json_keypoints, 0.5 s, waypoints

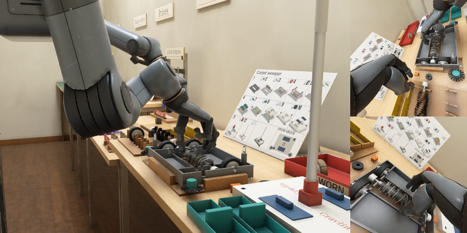R 424 22 893, 1 -1 -100, 100 3 1, 55, tips 17 11 124, 27 82 125, 6 82 124, -13 40 66. L 446 260 973, -1 0 -100, -68 73 1, 12, tips 17 -33 123, 25 -61 125, 6 -61 124, -13 -40 66. Base. Camera 43 -846 1130, 34 92 -16, 94 -35 0
{"right": {"points": [423.1, 22.9, 1012.5, 386.5, 21.1, 892.3, 461.5, 23.4, 892.8], "thumb": [16.7, 10.9, 123.5], "index": [26.8, 82.5, 124.8], "middle": [5.6, 82.5, 124.4], "ring": [-13.1, 40.1, 66.2]}, "left": {"points": [446.8, 260.2, 1092.6, 434.6, 272.1, 972.7, 456.4, 248.7, 972.4], "thumb": [16.6, -32.6, 123.4], "index": [24.8, -61.3, 124.6], "middle": [5.6, -60.7, 124.3], "ring": [-13.1, -39.9, 66.4]}, "base": [0.0, 0.0, 0.000]}

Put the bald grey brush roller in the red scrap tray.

{"right": {"points": [424.5, 22.8, 989.2, 393.7, 21.0, 869.0, 457.2, 23.5, 869.5], "thumb": [16.7, 16.9, 123.5], "index": [26.7, 76.3, 124.8], "middle": [5.6, 76.3, 124.4], "ring": [-13.4, 40.9, 65.5]}, "left": {"points": [447.1, 260.1, 1092.5, 434.8, 272.1, 972.7, 456.6, 248.6, 972.4], "thumb": [16.7, -32.4, 123.4], "index": [24.8, -61.9, 125.1], "middle": [5.6, -60.6, 124.7], "ring": [-13.2, -40.3, 66.3]}, "base": [-0.1, 0.0, 0.000]}
